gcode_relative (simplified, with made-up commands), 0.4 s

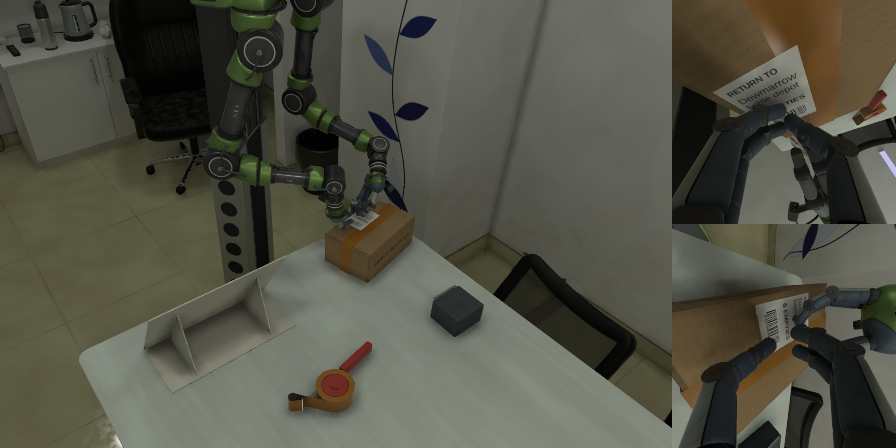R 312 -55 922, 27 66 -70, 26 65 72, 16, tips 0 -17 145, 12 16 147, -12 16 147. L 333 5 902, -23 -55 -80, 62 -71 32, 0, tips 0 9 144, 12 -6 145, -12 -3 146. Base. Camera 665 -1580 2131, -20 76 -62, 96 28 2

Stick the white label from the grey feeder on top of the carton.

T1 G91 G1 X7.3 Y17.8 Z-18.5
T2 G91 G1 X6.9 Y18.5 Z-6.2
T2 M100 (thumb) 0.0 1.2 2.0
T2 M100 (index) 0.0 -0.3 0.3
T2 M100 (middle) 0.0 -1.2 1.0
